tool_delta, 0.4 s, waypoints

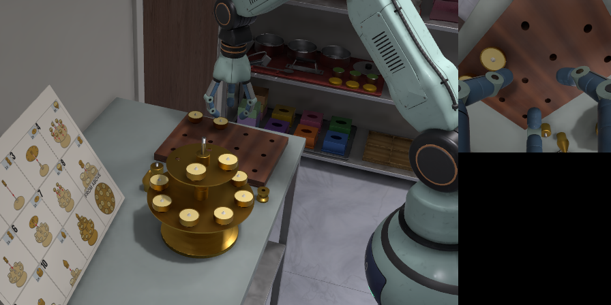R 49 786 1320, 1 100 -2, -5 -1 -100, 55, tips 0 -35 146, 31 17 146, -31 17 146. Base. Camera 901, 3 57 82, 100 -6 0

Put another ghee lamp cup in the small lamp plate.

R479440538501500510501t500500500i500500500m500500500 B500500500
